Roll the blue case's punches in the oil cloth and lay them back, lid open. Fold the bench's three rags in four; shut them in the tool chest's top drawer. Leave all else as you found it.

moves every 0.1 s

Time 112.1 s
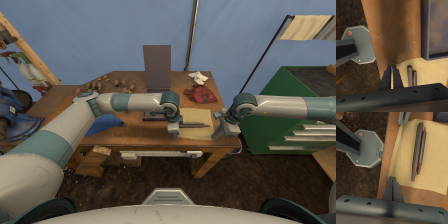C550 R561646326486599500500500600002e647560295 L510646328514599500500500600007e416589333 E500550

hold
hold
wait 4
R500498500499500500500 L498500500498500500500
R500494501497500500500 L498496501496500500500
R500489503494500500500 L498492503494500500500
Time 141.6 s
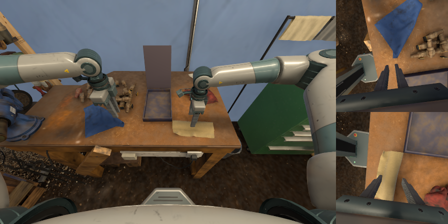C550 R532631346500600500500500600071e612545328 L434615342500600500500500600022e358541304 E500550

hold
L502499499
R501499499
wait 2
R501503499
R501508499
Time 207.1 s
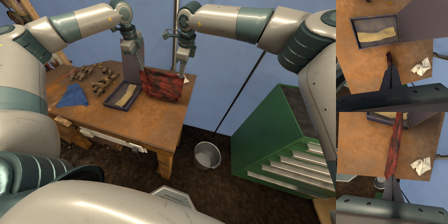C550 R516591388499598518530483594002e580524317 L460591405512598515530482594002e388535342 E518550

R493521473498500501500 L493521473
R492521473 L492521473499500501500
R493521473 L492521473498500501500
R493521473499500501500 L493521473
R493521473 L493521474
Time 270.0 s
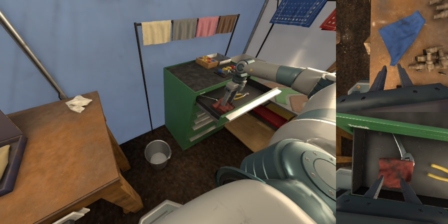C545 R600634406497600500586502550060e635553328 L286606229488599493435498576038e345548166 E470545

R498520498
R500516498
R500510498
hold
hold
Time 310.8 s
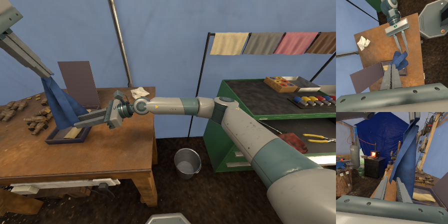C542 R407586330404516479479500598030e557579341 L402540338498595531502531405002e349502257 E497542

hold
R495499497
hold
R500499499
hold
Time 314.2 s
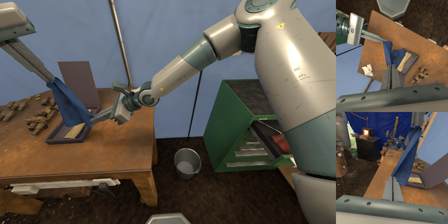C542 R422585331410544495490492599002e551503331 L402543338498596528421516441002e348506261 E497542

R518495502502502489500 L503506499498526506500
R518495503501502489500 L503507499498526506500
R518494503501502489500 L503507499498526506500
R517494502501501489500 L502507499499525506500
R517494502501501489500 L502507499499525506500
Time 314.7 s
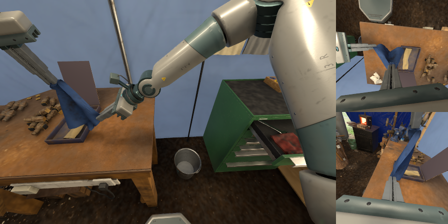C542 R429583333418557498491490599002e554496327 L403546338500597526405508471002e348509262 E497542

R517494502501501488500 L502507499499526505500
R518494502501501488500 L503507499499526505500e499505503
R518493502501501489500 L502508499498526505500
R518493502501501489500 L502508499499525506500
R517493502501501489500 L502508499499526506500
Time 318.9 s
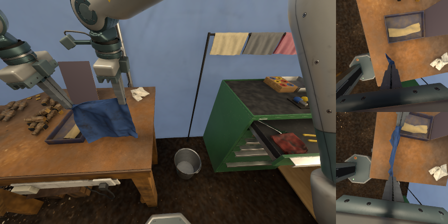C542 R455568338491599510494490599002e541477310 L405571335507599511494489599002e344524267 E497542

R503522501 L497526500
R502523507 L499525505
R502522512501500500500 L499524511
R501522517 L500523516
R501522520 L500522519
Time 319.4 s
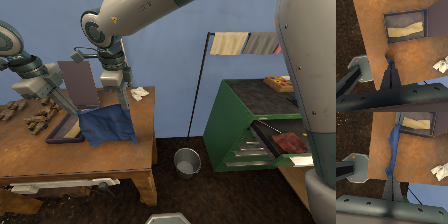C542 R456576340492599510494490599002e539481313 L404580337507599511494490599002e343527268 E497542

R500522523500500500500e491519515 L500521521500500501500
R500521525e491521515 L500520523
R500521527499500500500e491523516 L500520525499500501500
R500521528 L500520526
R500521528 L499520526
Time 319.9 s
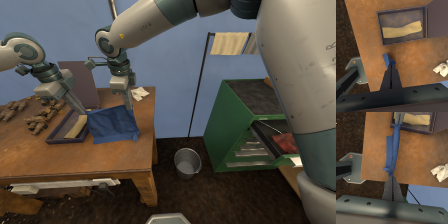C542 R455585351493599509494491599002e536488319 L403589346506599509494491599002e346528275 E497542

R500521528500500500500 L499520526500500500500
R500520528 L499520526
R500520528500500500500 L500519526
R500520528 L500519527500500500500e511504521
R500521528 L500519527e512502521
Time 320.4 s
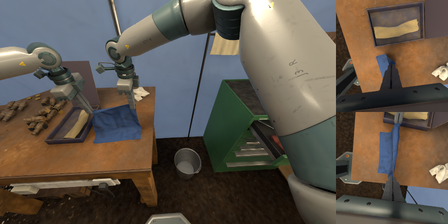C542 R455592361493599508494491599002e534497325 L403596356506599509494492599002e349531282 E497542

R500521528499500500500 L500519527e512504521
R500520529 L499519527499500500500
R500520529 L499519527
R500520529 L499519527
R500520529 L500518526
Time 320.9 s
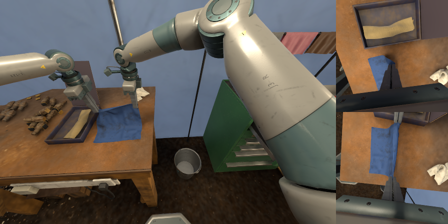C542 R454601372493600507494493600002e531508330 L402604367507600507494493600002e354533290 E497542

R500519528 L500517526
R500518527e491539513 L500516526
R500517527e490540512 L499516526
R500516528e488538509 L499515526
R500516527 L499515525
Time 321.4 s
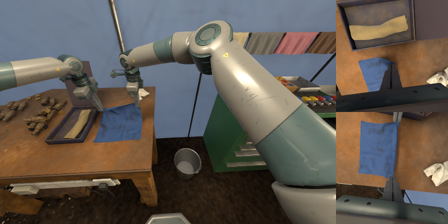C542 R453609384493600507494493600002e528521334 L401612378507600507494493600002e359536297 E497542

R500514523 L500512522
R500511518 L500510517
hold
R501502505 L500502505
L501500501
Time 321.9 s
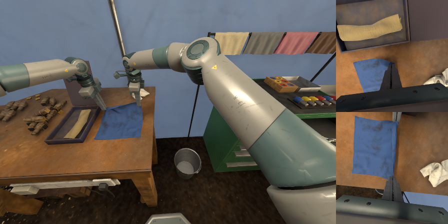C542 R453613391493600507494493600002e524528334 L401616385507600507494493600002e362538302 E497542

hold
hold
R501498495501500501500 L501498495
R502497489503500501500 L501497491
R503495481505500501500 L502496484500501500500
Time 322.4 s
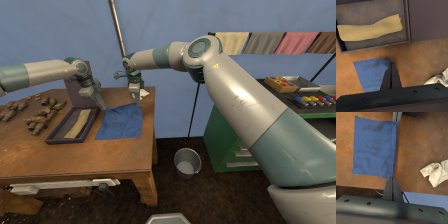C542 R453613390493599509494491599002e525527334 L401616384506600508494493600002e362538301 E497542

R504494474508500501500 L502495478
R504494470509500501500 L502496475
R504497467510500501500 L502498473e490497488
R503500467510500501500e510476494 L501501473499500500500
R503503467510500501500e506479493 L502503473
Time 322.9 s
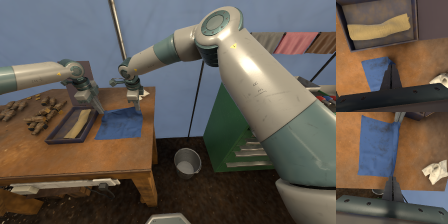C542 R454612379492597521494478597002e531514332 L401615375507600508494493600002e357537296 E497542

R503505467510500501500e505485495 L502504473
R503505468510500501500e502487495 L502506473
R503508469509500501500e498489495 L502507473
R503510470509500500500e496494496 L501509474
R503513472509500500500e495500499 L501511476
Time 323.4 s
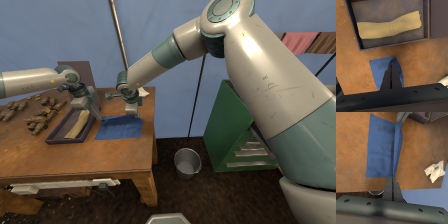C542 R454615369491594533495467594002e532507330 L402618366507600507494493600002e352538290 E497542

R503514474510500500500e496507502 L501513477
R503515476510500501500e497513505 L502514478
R503516477510500501500e498517507 L502514478
R502515478509500501500e498522509 L502514480
R502515479508500501500 L501513482
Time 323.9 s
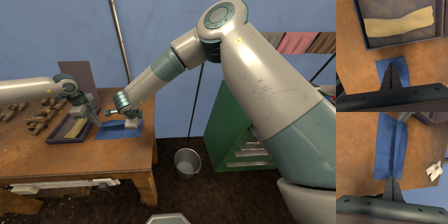C542 R455622359490589545495454589002e531511331 L402624357507600507494493600002e349540285 E497542

R501514482508500501500 L501513484
R501514484507500501500e491519505 L501513486
R502514485507500500500e492525507 L501513487
R502514485507500500500e494526508 L501513487
R502512487506500500500e495524507 L501511489
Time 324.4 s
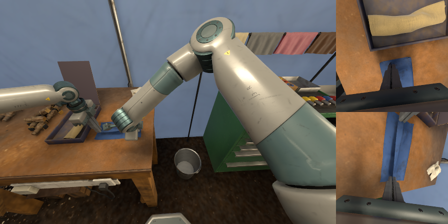C542 R456628354490584553495446584002e528518333 L402630352507600507494493600002e347543282 E497542

R501509490505500501500e496519505 L501508491
R501505493e498515504 L501505494
L501502496
R502500498501500500500
hold
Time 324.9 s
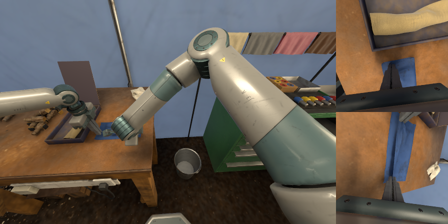C542 R456630352489582556496443582002e528523334 L402632351507600507494494600002e346544281 E497542

R501499499
hold
R501499499500500500518 L501499499500500500540
L501499499500500500540
L501499499500500500528
hold
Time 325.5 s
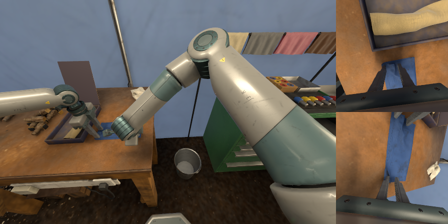C542 R456630352489582556495443582020e528523335 L402632351507600507494494600042e346544281 E497542

hold
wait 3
R501497496 L501495499
R502494492 L501491499
R502489487 L501484499501500501500
R503485483 L500479498
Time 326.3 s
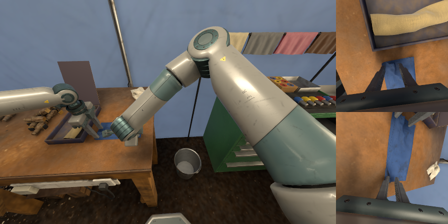C542 R456629350489582556495443582020e528522334 L402631350507600507494494600050e346543281 E497542

R502483483499502501500 L497475498501502501500
R500482484497505502500 L493473497501504501500
R497481490494509503500 L487472496502508502500
R494480494491513505500 L480471494502511503500
R492480498489516507500 L475469493502514503500
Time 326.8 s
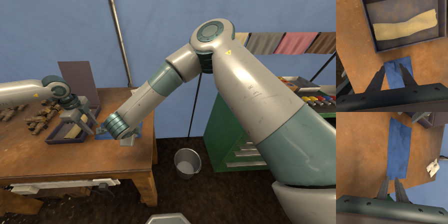C542 R456623345491584554501446584020e528519333 L399622350506600508499492600050e344541277 E497542

R491479500487517508500 L472468493502516503500
R490480501487518508500 L471469493502516503500
R490481502487519508500e507501502 L471470492502517504500
R489485503488520508500 L470474492502517504500e492496479
R487488505488521507500 L469477491502516504500
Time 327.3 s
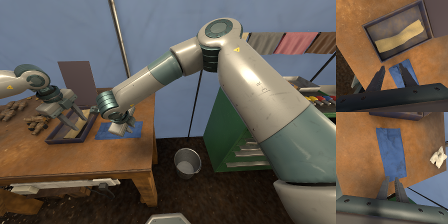C542 R451615346494592540529464588020e532518334 L387609347503599510523489597050e340539267 E497542

R486492506489521506500 L468481492502516504500
R485495507490522505500 L468484491501516504500
R484497508491522505500 L468485491501516504500
R484497509491523505500 L468486491501516504500
R484497509491523505500 L468486491501516504500
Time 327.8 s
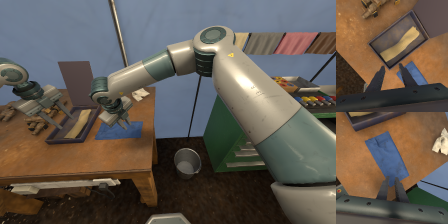C542 R445613349497596528556479580020e529522335 L375603344501599512543489589050e338540259 E497542

R484497509491523505500 L468487491501516504500
R484497508491523505500 L469486491501516504500
R484497508492522504500 L469487491501516503500
R486498507493519504500 L473488492501514503500
R489498505494515503500 L479491493501511502500
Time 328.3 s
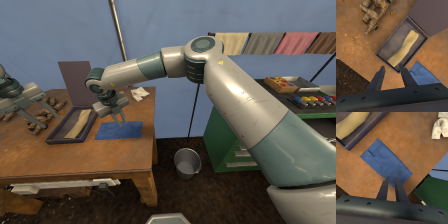C542 R439613353498599517578491561020e523528334 L362599341500599514562490578050e336542252 E497542

R493498503 L487493495501507502500
R497499501498505501500
hold
hold
hold
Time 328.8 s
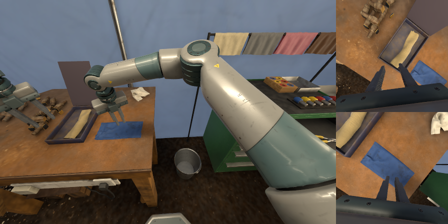C542 R437613354498599514583494555020e521529334 L359597340499599514567490574050e335543250 E497542

R499502500500504501520 L501499499
R497505502499508501500
R494510504497514501500
R491514506495519501500
R489517507494522501500
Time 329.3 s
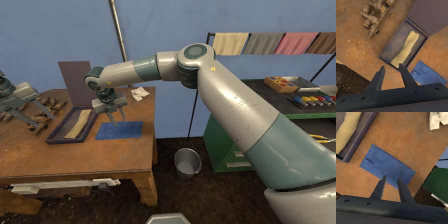C542 R435615355498599512588496547040e519532334 L359597340499599514567490574050e335543250 E497542

R488519507494523501500
R489519508494524501500
R489519507495524501500
R491516507495521501500
R492512504496517501500
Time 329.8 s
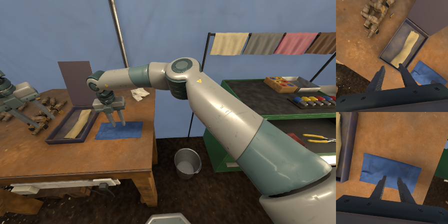C542 R430623358500600503599500515040e511540331 L359597340499599514567490574050e335543250 E497542

R495507503
hold
R500501499
hold
hold
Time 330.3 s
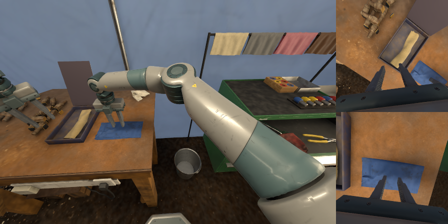C542 R429625359500600501600500506040e509543330 L359597340499599514567490574050e335543250 E497542

hold
R501502500
R501506500
R500512501
R500516501500501500500
R500517501
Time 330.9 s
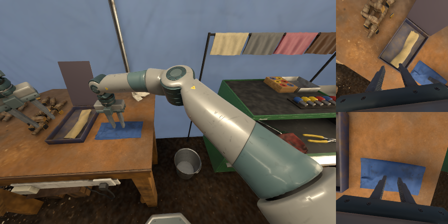C542 R428627359500600501600500506040e508545330 L359597340499599514567490574050e335543250 E497542

R500517500
R500514500
R501510499
R501505499
hold
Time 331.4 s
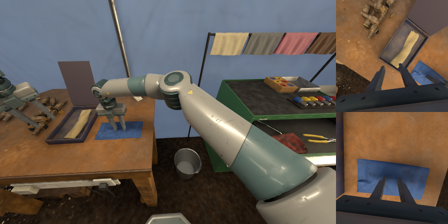C542 R428633360500600501600500505040e507549330 L359597340499599514567490574050e335543250 E497542

hold
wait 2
R501500498
R501502498
R501503499
R501504499
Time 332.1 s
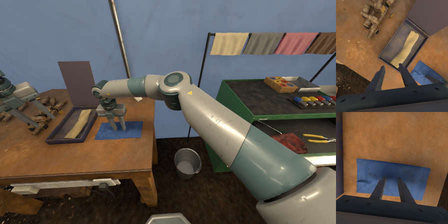C542 R428634360500600501600500505040e507549330 L359597340499599514567490574050e335543250 E497542

R501504499
hold
hold
R502504499500500500490
R502503499500500500490
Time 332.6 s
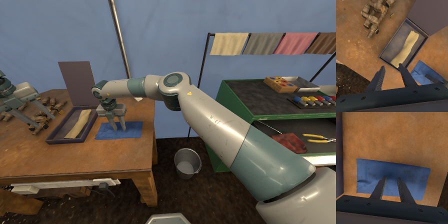C542 R428634360500600501600500505031e506550330 L359597340499599514567490574050e335543250 E497542

R502503499500500500490
R502503499500500500490
R501503499500500500490
R501502499501500500490
R501502499501500500493
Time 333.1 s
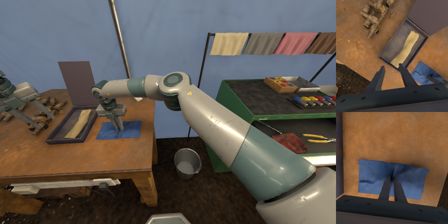C542 R428634360500600501600500505013e506550330 L359597340499599514567490574050e335543250 E497542

R502502499500500500494
R502503499500500500495
hold
R502502499
hold
hold
R502503499
hold
hold
R502502499
hold
R502503499
hold
hold
R502502499
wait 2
R502498499
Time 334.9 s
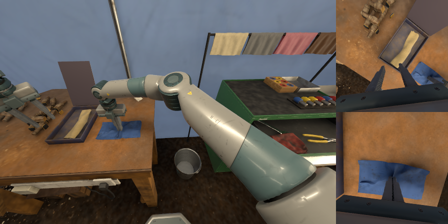C542 R428634360500600501600500505002e507549330 L359597340499599514567490574050e335543250 E497542

R502496499
R502492499
R502487499
R502486498500499500500
R502487498
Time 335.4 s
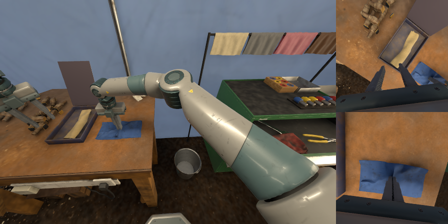C542 R428631360500600501600500506002e507548330 L359597340499599514567490574050e335543250 E497542

R501491498
hold
hold
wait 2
R501503499
R501508499
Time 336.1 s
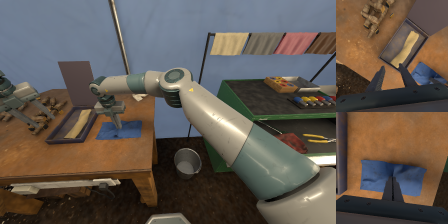C542 R428630360500600501600500506002e507547330 L359597340499599514567490574050e335543250 E497542

R501512499
R501512499500501500500
R501509499
hold
hold
